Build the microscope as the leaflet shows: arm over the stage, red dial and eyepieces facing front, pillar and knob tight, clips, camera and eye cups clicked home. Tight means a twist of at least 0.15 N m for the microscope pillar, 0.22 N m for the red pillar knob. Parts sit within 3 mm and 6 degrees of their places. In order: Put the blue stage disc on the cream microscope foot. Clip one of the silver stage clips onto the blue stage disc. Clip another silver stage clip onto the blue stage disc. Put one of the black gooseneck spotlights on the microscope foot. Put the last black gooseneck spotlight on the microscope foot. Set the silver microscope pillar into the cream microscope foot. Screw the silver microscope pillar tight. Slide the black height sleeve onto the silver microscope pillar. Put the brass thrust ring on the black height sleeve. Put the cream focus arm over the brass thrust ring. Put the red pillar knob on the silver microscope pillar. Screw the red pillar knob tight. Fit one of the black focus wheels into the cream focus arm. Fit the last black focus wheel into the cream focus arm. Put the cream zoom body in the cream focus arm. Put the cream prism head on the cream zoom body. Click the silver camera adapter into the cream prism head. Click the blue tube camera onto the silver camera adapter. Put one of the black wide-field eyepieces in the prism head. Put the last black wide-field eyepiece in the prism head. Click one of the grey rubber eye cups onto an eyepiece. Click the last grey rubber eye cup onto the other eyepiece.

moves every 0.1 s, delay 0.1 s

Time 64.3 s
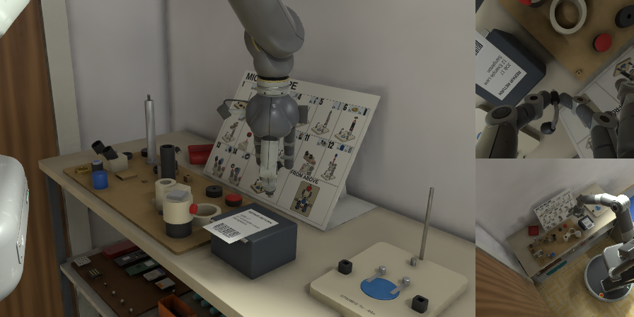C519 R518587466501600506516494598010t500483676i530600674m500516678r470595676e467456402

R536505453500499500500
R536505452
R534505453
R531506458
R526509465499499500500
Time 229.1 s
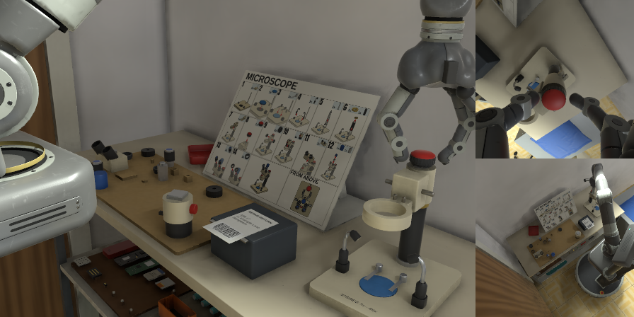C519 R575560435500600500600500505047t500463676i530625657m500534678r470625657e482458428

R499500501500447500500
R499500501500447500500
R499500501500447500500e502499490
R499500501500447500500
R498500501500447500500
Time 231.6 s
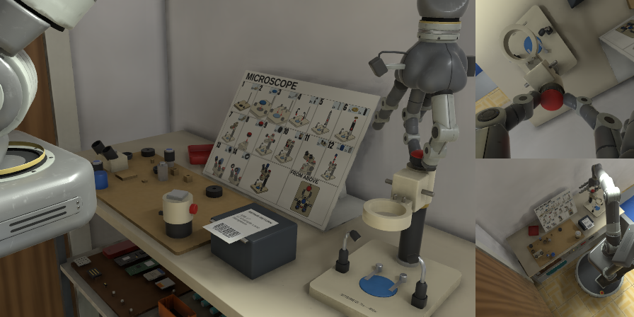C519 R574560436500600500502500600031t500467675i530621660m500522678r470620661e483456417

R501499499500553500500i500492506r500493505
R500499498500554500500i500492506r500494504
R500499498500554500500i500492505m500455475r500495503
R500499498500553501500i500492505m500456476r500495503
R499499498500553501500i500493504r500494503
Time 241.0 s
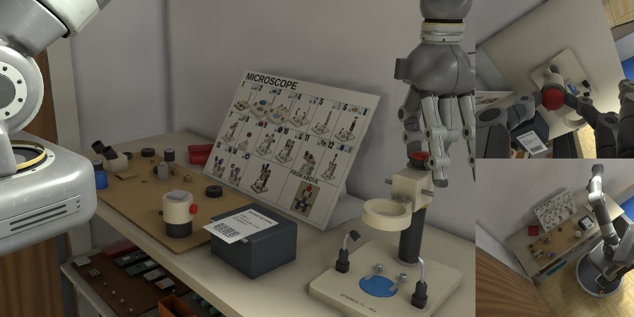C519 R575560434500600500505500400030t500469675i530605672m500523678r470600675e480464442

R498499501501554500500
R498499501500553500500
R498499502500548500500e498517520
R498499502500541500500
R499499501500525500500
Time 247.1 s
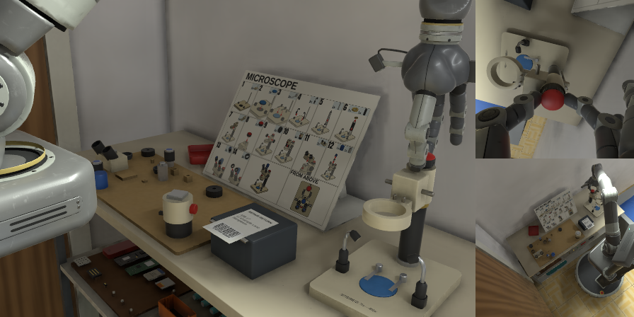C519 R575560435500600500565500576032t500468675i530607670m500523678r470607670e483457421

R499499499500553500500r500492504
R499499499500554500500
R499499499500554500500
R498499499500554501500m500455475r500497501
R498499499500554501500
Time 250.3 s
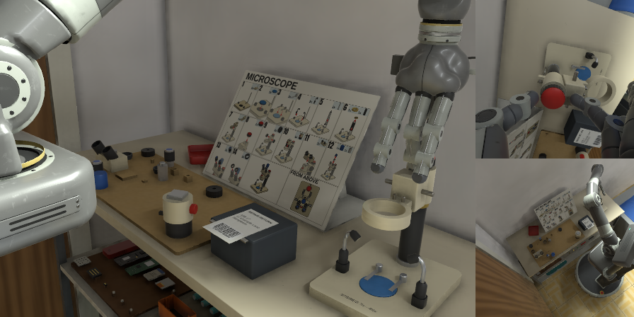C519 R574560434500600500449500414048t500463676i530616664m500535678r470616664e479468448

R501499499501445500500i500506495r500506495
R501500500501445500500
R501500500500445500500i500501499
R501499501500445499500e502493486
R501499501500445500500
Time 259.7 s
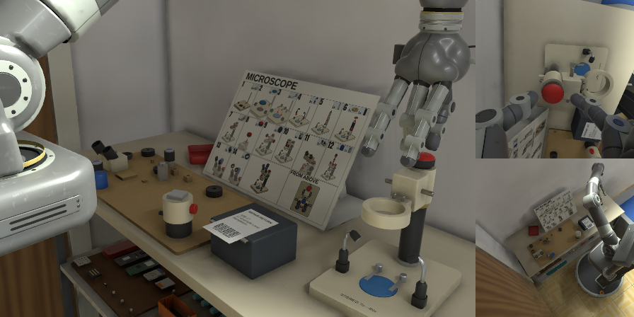C519 R574555434501600500431500427050t500462675i530624657m500535678r470624657e478467449

R466502530499486500500
R461513535499484500500
R460518536499484500500
R460519536499484501500
R459519536500483501500
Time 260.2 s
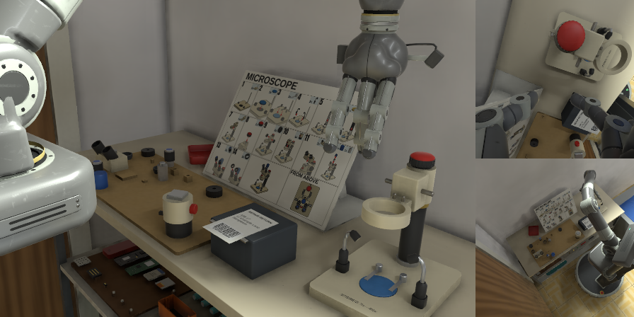C519 R554559452501600499454500411050t500462675i530624657m500535678r470624657e462459454

R459519536500483500500
R459519536499483500500
R459519537499483501500
R460520536500484501500
R460520535500484500500
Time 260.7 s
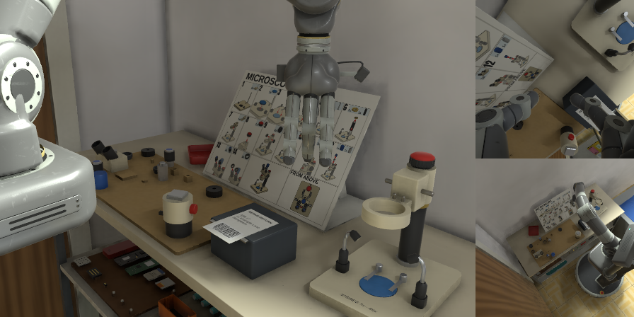C519 R531570472501600499486499401050t500462675i530624657m500535678r470624657e446454458

R460519535500483500500
R460519536500483500500
R460519536499484501500
R460519536499484501500
R459519537500483500500
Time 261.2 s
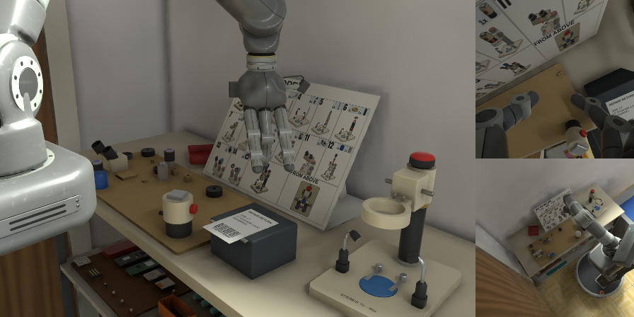C519 R509581492501600498518498402050t500462675i530624657m500535678r470624657e435454462

R459519536500483500500
R463519532500485500500
R468520528500487500500
R477520521500490501500
R485519513501494501500
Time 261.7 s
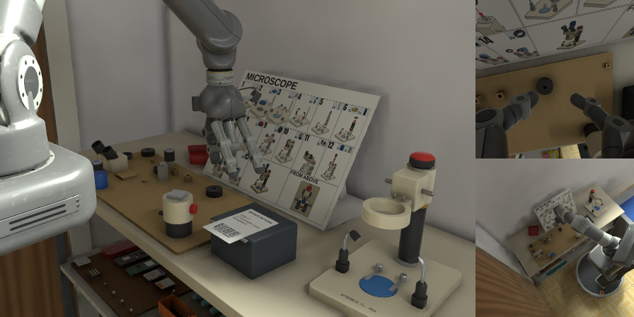C519 R489592510502600497545497411050t500462675i530624657m500535678r470624657e427458468

R494514506501497500500
R498506501
hold
hold
hold
R500514500t500499500m500501500
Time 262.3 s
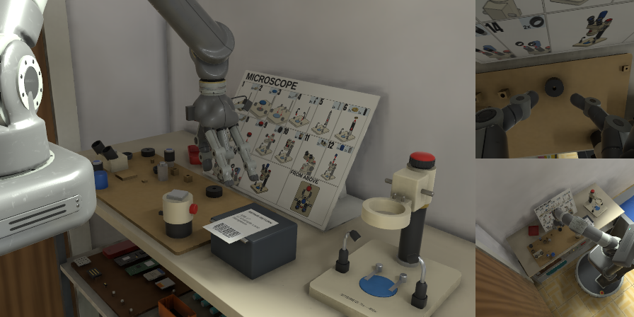C519 R486597513501600498549497413050t500462675i530624657m500535678r470624657e426461471

R500526500
R501527500
R500520500
R500510499
hold
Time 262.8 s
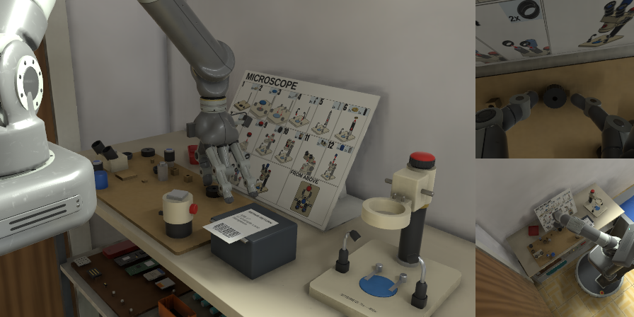C519 R487607513501600498549497413051t500462675i530625657m500536678r470624657e429467475

R500500500
hold
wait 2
Rt500504500m500495500
hold
Rt500504500m500495500
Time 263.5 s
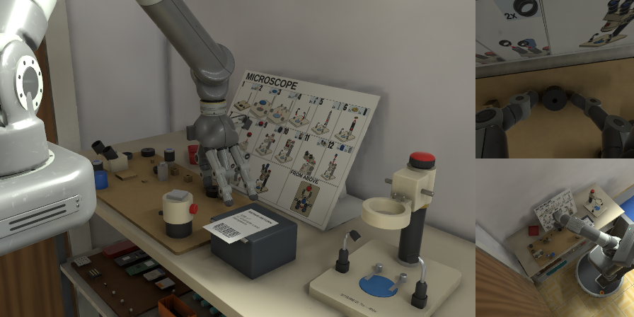C519 R487608513501600498549497413050t500462675i530625657m500535678r470624657e429467476

Rt500504500m500495500
Rt500504500m500495500
Rt500504500m500495500
Rt500504500m500495500
Rt500501500m500497499
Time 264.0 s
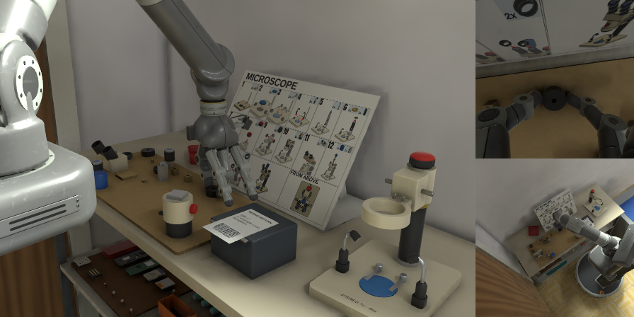C519 R487608513501600498549497413036t500468676i530625657m500528678r470624657e429467476

Rt500504499i500498502m500492497r500496503
Rt500508498i500495505m500487496r500493506
Rt500509497i500493506m500485495r500492506
Rt500510497i500492506r500492506
Rt500511497i500492506m500485495r500492506
Ri500492506r500492505
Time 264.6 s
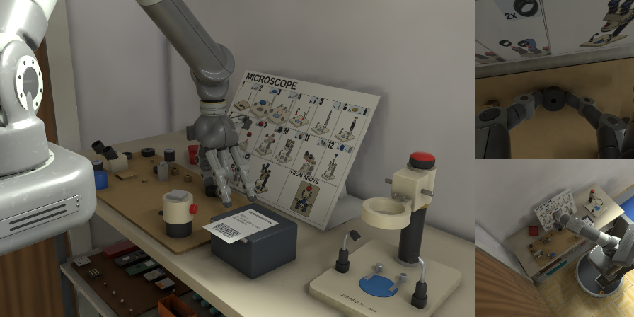C519 R487608513501600498549497413033t500469675i530618663m500526677r470616663e429467476

Ri500492505r500492505
R501494499i500492505r500492505
R502484498499499499500i500492505r500492504
R510477490495495495500i500492505r500493504
R522478478488490490500i500492505m500483495r500493504
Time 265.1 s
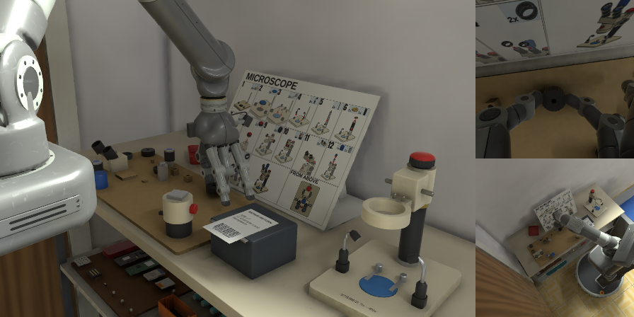C519 R487605512502600497550497413033t500469675i530606670m500526677r470604671e428466474

R530481469482486487500t500512497i500493504m500481494
R535483465479484485500t500513496m500480493r500494503
R537483463477483485500
R537484462475484486500
R538485463474485487500
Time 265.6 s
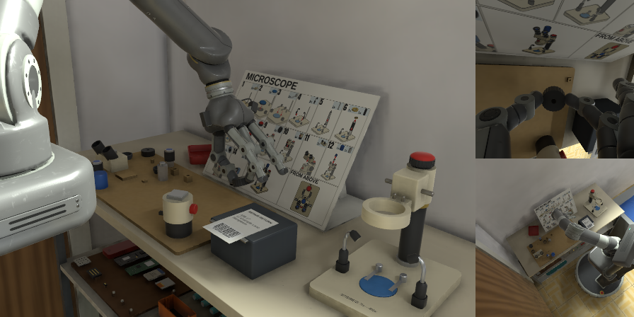C519 R504594495529591471565459436033t500470675i530597676m500525677r470595676e417469477

R538485463473486487500
R538485462472487488500
R538485462471488489500
R538485461470489490500
R538485461469491491500
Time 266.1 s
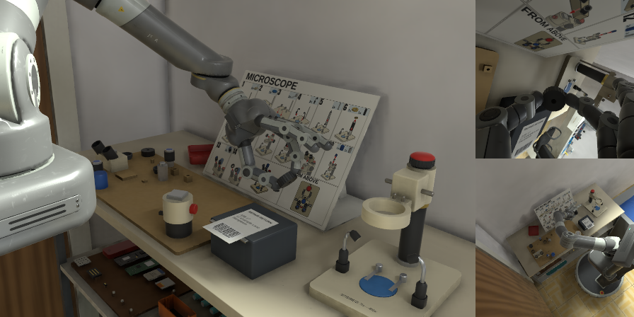C519 R525585474557560443563425483032t500470675i530597676m500525677r470594676e408488487

R539486461469493492500
R539487461469494492500
R537487462471496493500
R533489465475497494500
R528493470482498496500
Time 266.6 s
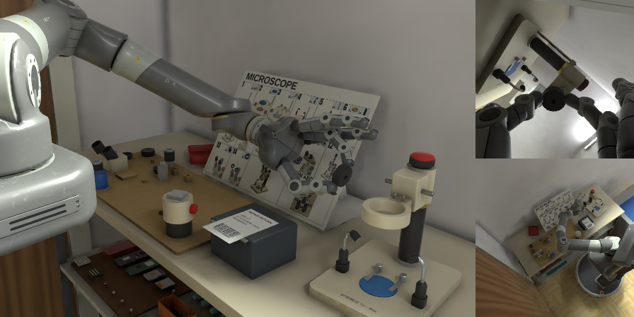C519 R546576453570515430552422535032t500470675i530597676m500525677r470594676e411519495

R522496478489499497500
R513498485
R506499493498500499500
hold
hold
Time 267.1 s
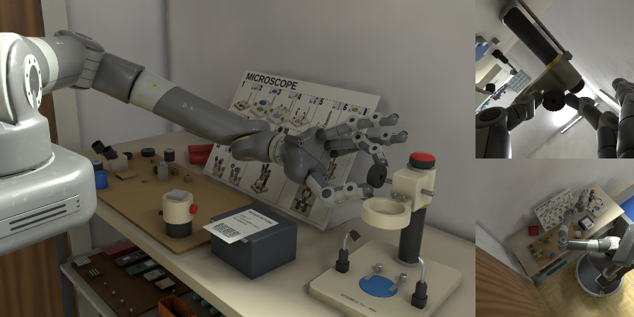C519 R556573442571498429548428550032t500470675i530597676m500525677r470594676e417533496

R500500500500499500500
hold
hold
R501501499500501500500
R502502497
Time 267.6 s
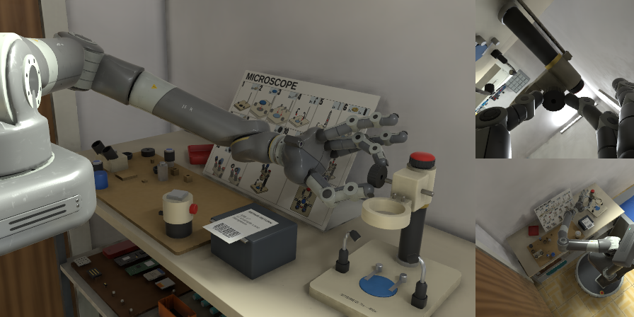C519 R556573442571498430548428551032t500470675i530597676m500525677r470594676e417534496

R503502496500501500500
R503501496500501500500
R504500497
R504500496
R504500496
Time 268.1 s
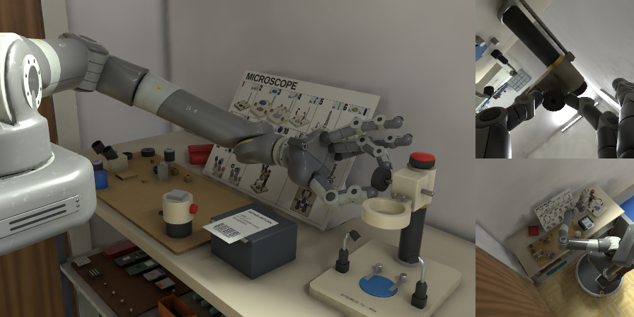C519 R558574440570498429549428550032t500470675i530597676m500525677r470594676e419534496

R504500496
R504500496
R504500495
R504500496
R503500496
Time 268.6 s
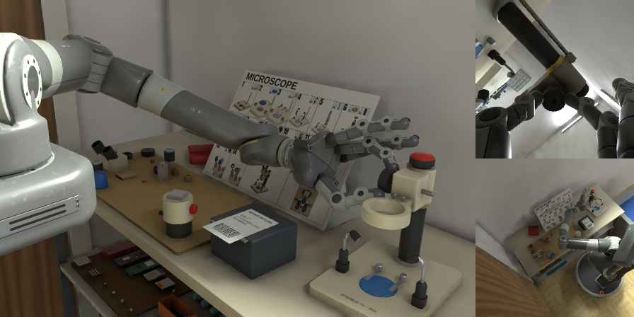C519 R560574438570498429549428550032t500470675i530597676m500525677r470594676e421535496

R502500497
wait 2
Rt500510498m500486496
Rt500503499m500495499
Rt500499500m500501500
Rt500498500m500502500
Rt500497500m500503500
Rt500496500m500504500
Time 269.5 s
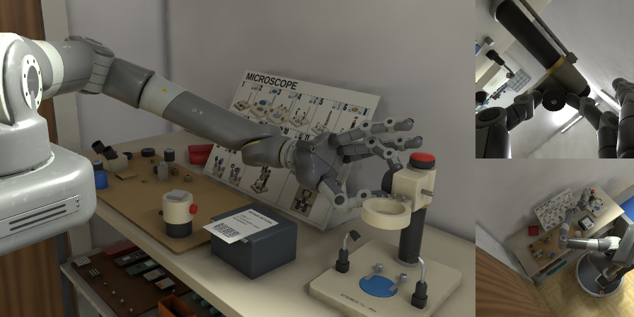C519 R561574437570498429549428550036t500468675i530597676m500527678r470594676e422535496

Rt500494500i500514492m500508500r500514493
Ri500517490r500517491
Ri500516490r500521488
Ri500514490r500517488
R499500502i500512491r500512490
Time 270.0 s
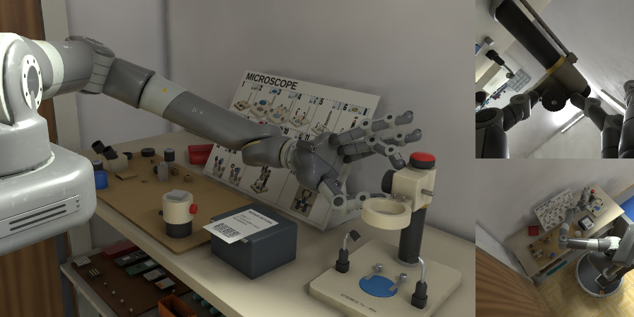C519 R561574437570498429549428550050t500462675i530612667m500536678r470611668e422535496

R491500510i500509493
R480500520500500501500r500503497
R469499528502500507500r500506494
R462498533504500514500
R458498534506500520500i500501499e469444495
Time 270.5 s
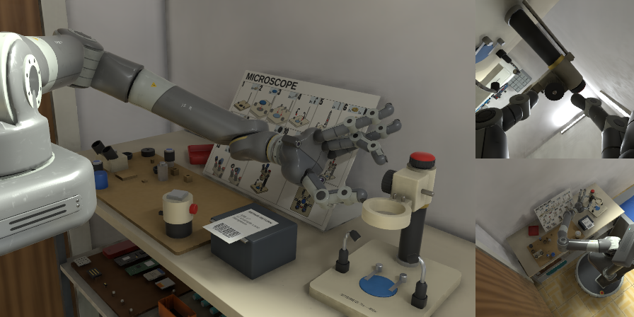C519 R553574445570502429552430549051t500462675i530624658m500536678r470618663e415529496

R458498534507499524500e469449491
R459498533507497524500e473447487
R462498530507497523500e485442484
R462499529508497524500e496436479
R462499531508495524500e503435475
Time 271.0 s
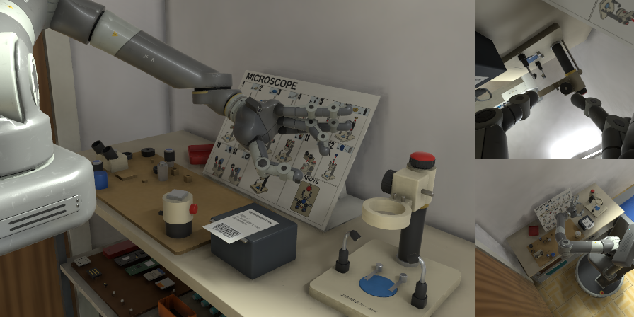C519 R530574463565538435574451546051t500462675i530625657m500536678r470619662e400500490

R461498531509494523500
R459498533510493524500
R458498533510492524500
R458498533511491524500
R458499533512490524500
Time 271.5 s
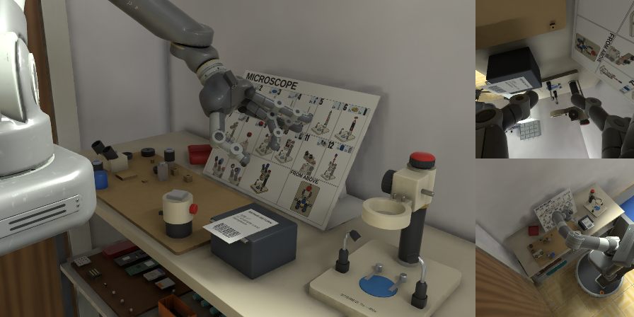C519 R507574481548573452583479551051t500462675i530625657m500536678r470619662e403467474

R458499533513489523500
R458499533514489522500
R459500533514488521500
R462500531514488519500
R466499527513490516500
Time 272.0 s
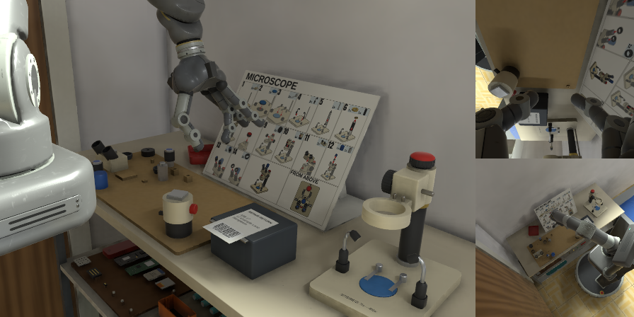C519 R483574500520596480574498567051t500462675i530625657m500536678r470619662e415449457

R472499522512492513500
R479500518510494510500
R488500511506496507500
R495500504
hold
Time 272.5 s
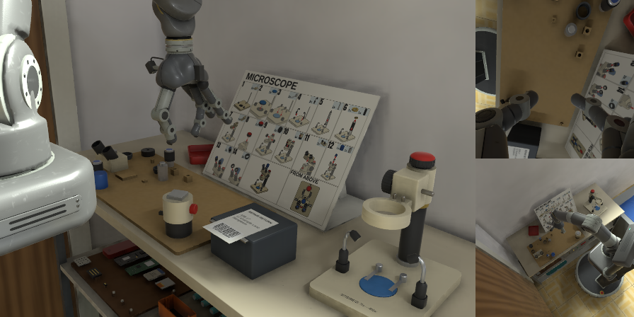C519 R469574512501600499564500577051t500462675i530625657m500536678r470619662e422444451

R501499500
hold
B500500496
B500500482
B500500464
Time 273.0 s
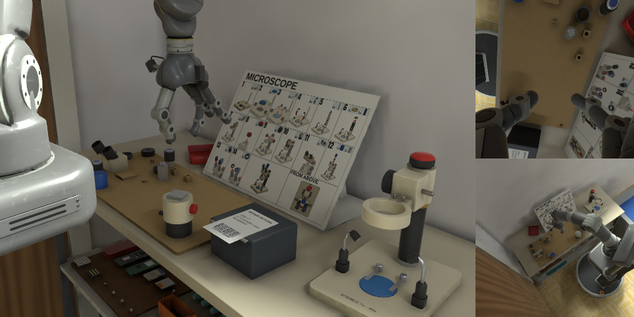C519 R469574512500600499564500577051t500462675i530625657m500536678r470619662e422444450

R502500499 B500500450
R502500499 B500500442
B500500440
B500500446
R500500500501500500500 B500500458
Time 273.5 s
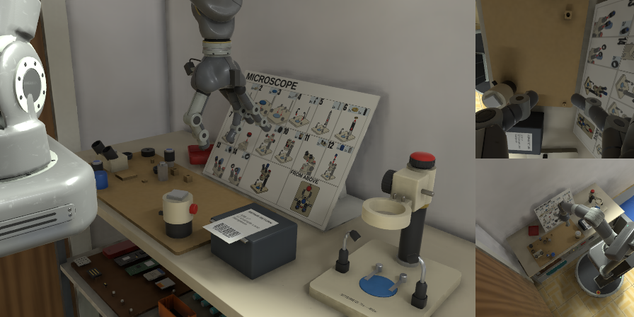C519 R491574498500600499577500564051t500462675i530625657m500536678r470619662e434444447

R499500500 B500500474
hold
R498500501
hold
hold
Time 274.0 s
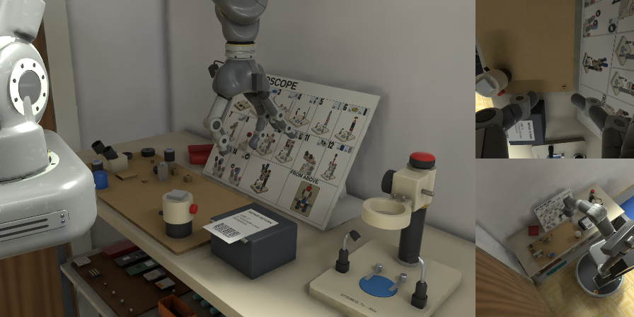C519 R500574491500600500582500557051t500462675i530625657m500536678r470619662e439444444

hold
R495492507500498499500t500501500m500498500
R488486516500495497500t500504500i500497503m500492499r500504496
R478493528500491495500t500502500i500499500m500497499r500506495
R471505538500487494500t500500501i500500499m500501500
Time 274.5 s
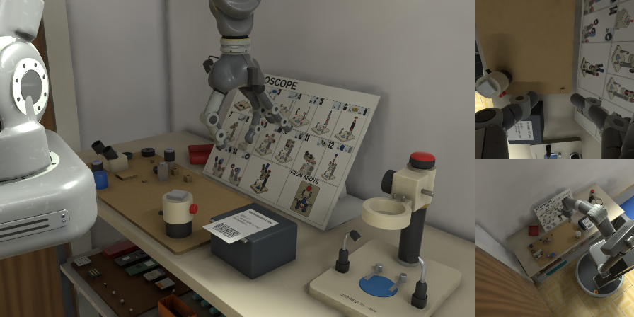C519 R498571495502600500580498560048t500463675i530624657m500534678r470619662e436443443

R468511544500485493500m500504501r500504497
R466511545499485492500i500503497r500503497
R466511544499486492500i500503497
R467511545499486493500i500503497
R467511545499485493500i500503497e474518524
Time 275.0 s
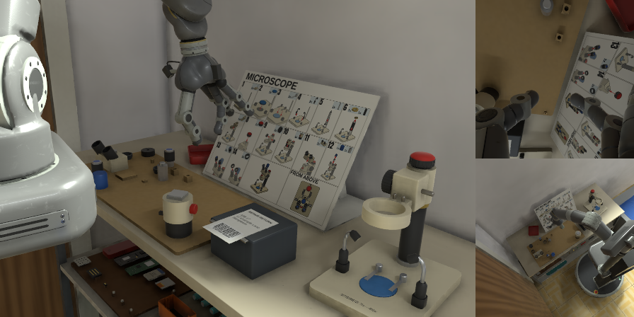C519 R481576518515599501561490579049t500463676i530619662m500535678r470624658e426447452

R466511545498485492500i500506494
R465511545498486492500i500507494
R466511545498486492500
R467511545497485492500i500503497
R466511545497485492500i500503497
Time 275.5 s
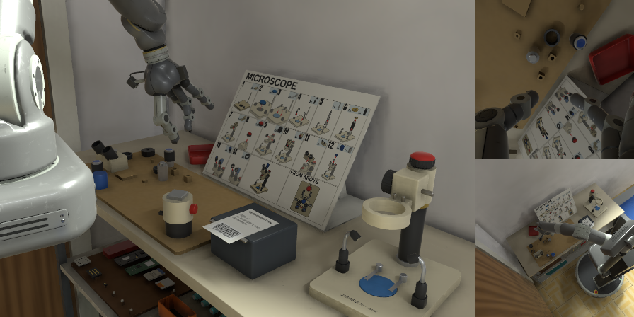C519 R462582543529596502535487593049t500462676i530622660m500535678r470625657e412460466

R466511545497486492500
R466511544496486492500
R466512544495486492500i500505496
R468512543495487492500
R472512539496489493500i500503497
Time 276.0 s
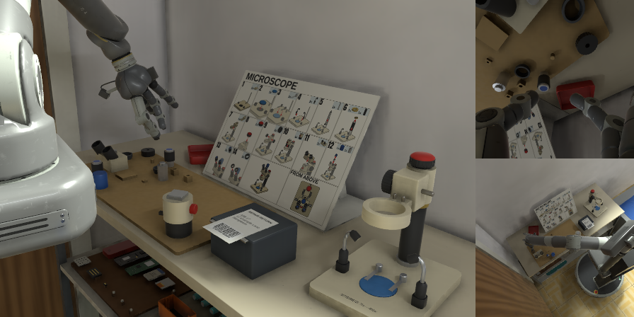C519 R444588568542591503507493600049t500462676i530622660m500535678r470625657e401480479

R477513532497490494500
R485516522498493496500
R492516512500496498500
R497510505
hold
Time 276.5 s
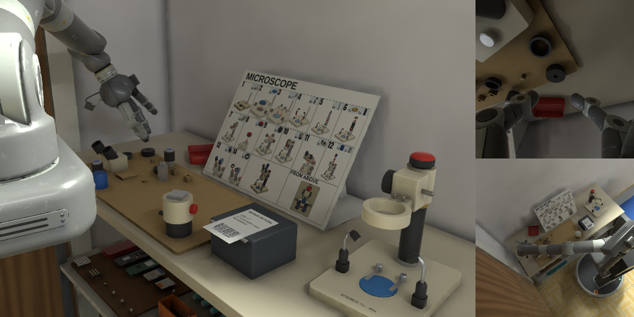C519 R433596583550587504491500600049t500463676i530625657m500535678r470625657e398503487

R500500500
R501500500500500500500
hold
hold
R502513498
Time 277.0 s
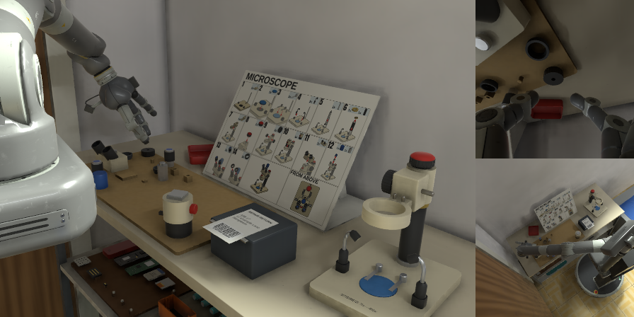C519 R433597584550587505491499600049t500463676i530625657m500535678r470625657e397504487

R502526498
R502527499
R500519500
R499510499
hold
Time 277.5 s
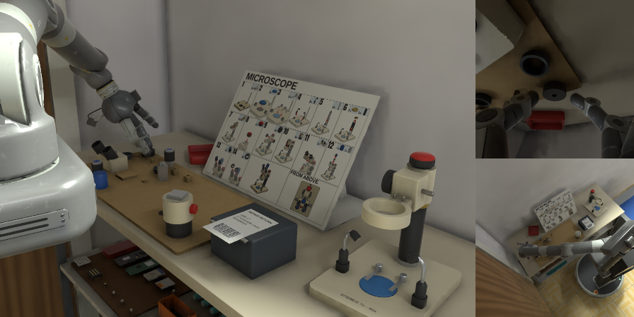C519 R434607583550586505491499600049t500463676i530625657m500535678r470625657e398509488

hold
hold
R499500500t500500499
Rt500506500m500495500
hold
Rt500505500m500495500
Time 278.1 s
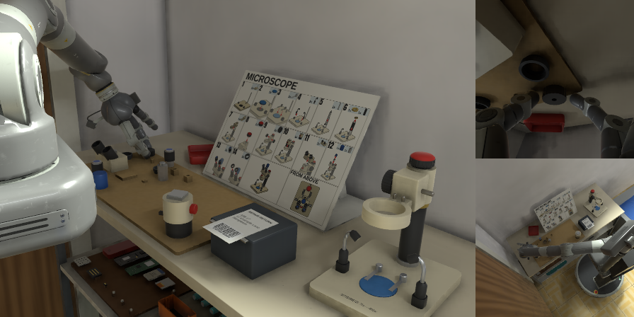C519 R433608583550587505491499600046t500464676i530625657m500533678r470625657e398510488

Rt500506500m500495500
Rt500506500m500495500
Rt500506500m500495500
Rt500503499m500497499
Rt500507497i500495504m500489496r500495504
R501501500t500512496i500493506m500482494r500493506
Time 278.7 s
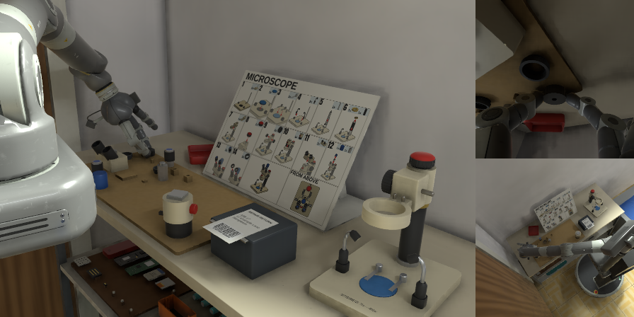C519 R433608583550587505491499600035t500470677i530625657m500528679r470625657e398510488

Rt500508498i500493506m500489497r500493506
R501500500t500506499i500492506m500492498r500492506
Ri500492506r500492506
Ri500492506r500492506
Rt500506498i500492505r500492505
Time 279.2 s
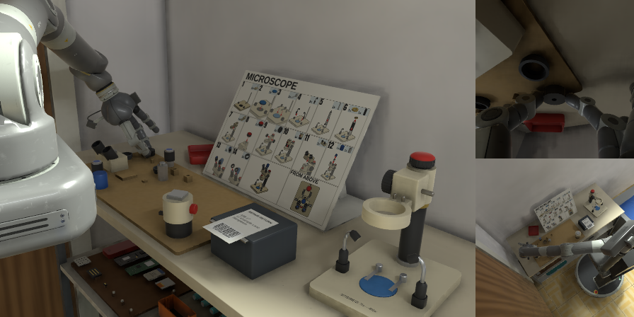C519 R433608583550587505491499600033t500470676i530614665m500527678r470614665e398510489

Ri500492505r500492505
Ri500508494r500508494
Ri500508495r500508495
Ri500508495r500508495
Ri500508494r500508494
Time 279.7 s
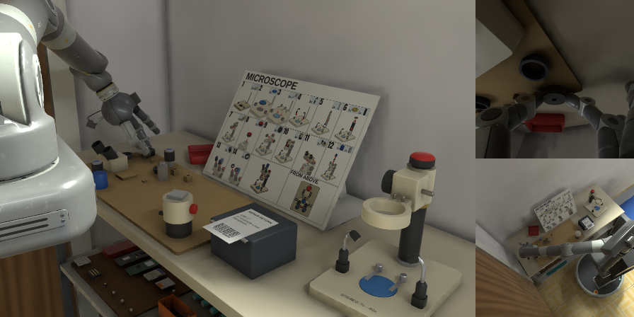C519 R433608583550587505491499600033t500470676i530613666m500527678r470613666e398510489

Ri500507494r500507494
hold
Ri500506495r500506495
R499500500
hold
